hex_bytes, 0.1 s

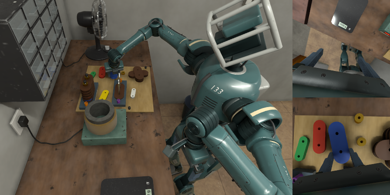R -164 806 966, -12 93 34, 95 0 32, 49. L 158 569 274, 0 100 1, -30 -1 95, 110. Base. Camera 1747, 5 72 69, 100 -6 0

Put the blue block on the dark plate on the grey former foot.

8108026F17EE7FF834A50800800800800800800000800800800
